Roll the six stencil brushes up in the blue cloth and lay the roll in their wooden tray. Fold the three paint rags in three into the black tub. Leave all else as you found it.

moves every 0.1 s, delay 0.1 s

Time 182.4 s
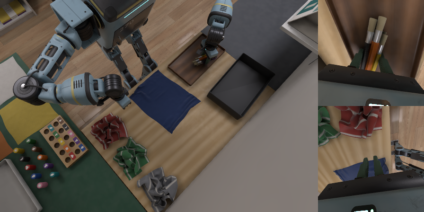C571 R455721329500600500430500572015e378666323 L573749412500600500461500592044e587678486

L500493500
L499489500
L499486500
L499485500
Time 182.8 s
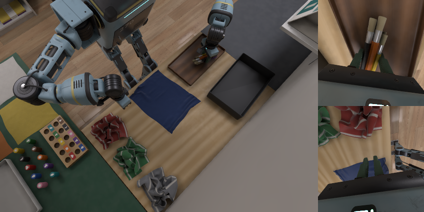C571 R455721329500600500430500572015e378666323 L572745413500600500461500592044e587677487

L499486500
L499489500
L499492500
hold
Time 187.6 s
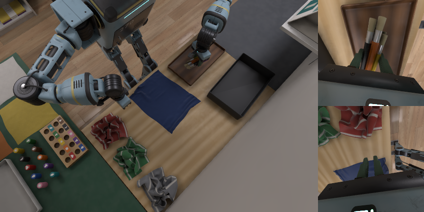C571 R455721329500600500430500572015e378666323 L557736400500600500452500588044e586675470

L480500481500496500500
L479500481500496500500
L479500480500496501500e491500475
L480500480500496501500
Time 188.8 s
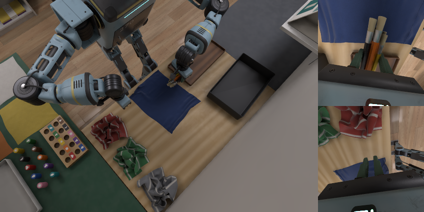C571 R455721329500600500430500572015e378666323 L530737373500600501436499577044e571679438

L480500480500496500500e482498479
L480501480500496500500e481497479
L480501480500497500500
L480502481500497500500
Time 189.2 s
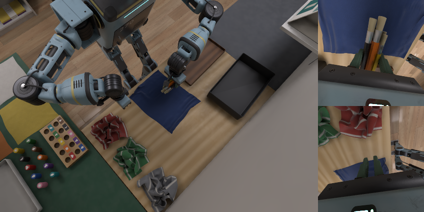C571 R455721329500600500430500572015e378665323 L521737364500600500431500573044e563679429

L480503481500497500500
L480506482500498500500
L481509482499498500500
L482512483499498500500
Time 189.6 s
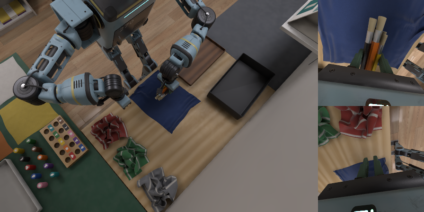C571 R455721329500600500430500572015e378665323 L512739356500600501428499570044e553680421

L485516486500498500500
L489519489500498500500
L494517494
L498513498
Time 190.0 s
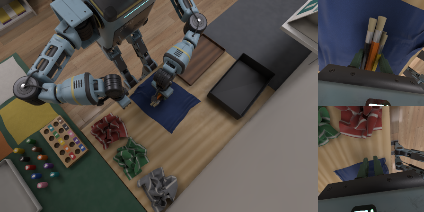C571 R455721329500600500430500572015e378665323 L506745350500600500426500568044e544684416

L500507500
hold
hold
hold
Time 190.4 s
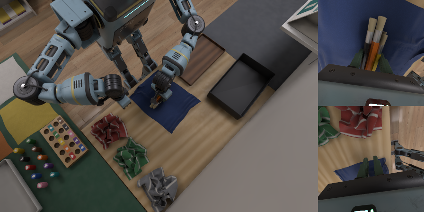C571 R455721329500600500430500572015e378665323 L505750349500600500426500567044e542686416

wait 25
L500500500
L500501500
hold
hold
hold
hold
L500499500500500500509
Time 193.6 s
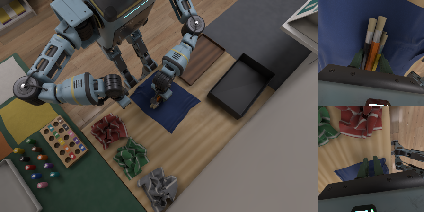C571 R455721329500600500430500572015e378665323 L505750349500600500426500567044e542686416

hold
hold
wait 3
L500496500
L500491500
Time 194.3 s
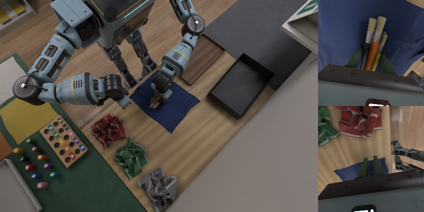C571 R455721329500600500430500572015e378665323 L505750349500600500426500567053e542686416

L500487500
L500484500e505489499
L501482500
L501482500
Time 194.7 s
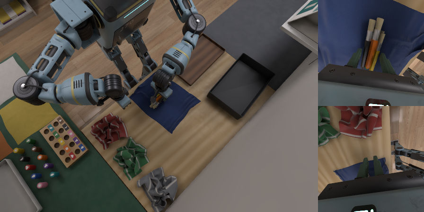C571 R455721329500600500430500572015e378666323 L505745349500600500426500567053e544683415

L500486500
L500491500
hold
L500499500
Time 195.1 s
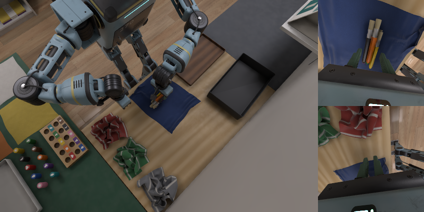C571 R455721329500600500430500572015e378666323 L505738349500600500426500567053e545679415

L500500500
hold
R501501501500500500516 L500499501500500500479
R503504505 L501498505
R505509511500499500500 L502496511
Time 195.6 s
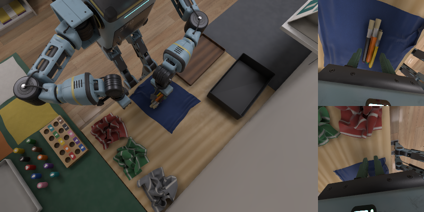C571 R455721329500600500430500572025e379666323 L505737349500600500426500567053e545679415

R507513517500498500500 L501494518500501500500
R509516522500498500500 L501494523
R510518523500498500500 L499495526500501500500
R511519522e519508494 L497497527
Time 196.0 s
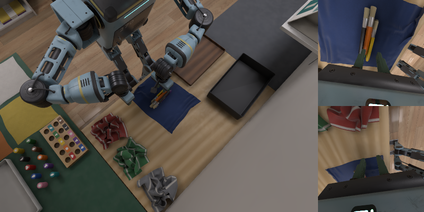C571 R458726336500600500429500570031e383668321 L506735356500600500427500568032e551679419

R511518521e519507494 L495501528
R511517520 L494504529
R509517519 L492507529
R509515517500500499500 L491509528e509505509
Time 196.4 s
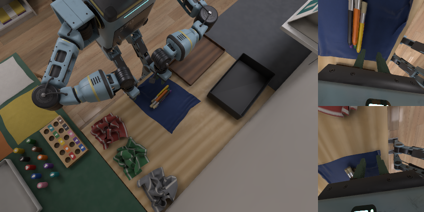C571 R463735345500600500428500569031e391672318 L504736369500600499427501568032e557680424

R508513514 L490510527e507505508
R507512512 L490511525
R506509509 L491510519
R504506505 L494508513
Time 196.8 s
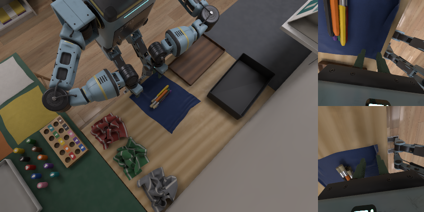C571 R466741352500600499428500569031e398677317 L499741382500600500427500568032e560683428

R502502502 L497504507
hold
R500500500
hold
hold
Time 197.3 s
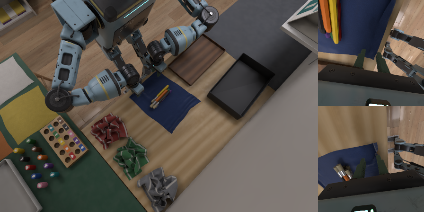C571 R467742353500600499428500569031e400678317 L498742384500600500427500568032e561685429

hold
R494501503 L500502502
R489501505 L500504503
R491501504 L499504503
hold
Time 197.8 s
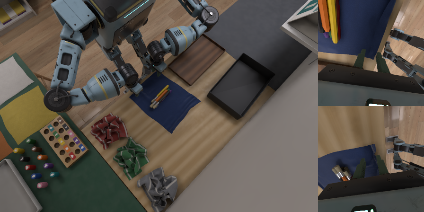C571 R466743353500600499428500569031e398678318 L498743385500600500427500568032e561686429

L500500500
hold
L500500500
R500503500 L500502500
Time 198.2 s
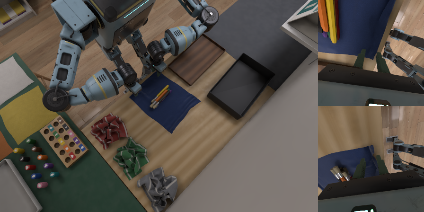C571 R464743354500600499428500569031e397678318 L498743385500600500427500568032e561686429

R500507500 L500505500
R500510500 L500508500
R500512500 L500510500
R500512500 L500511500
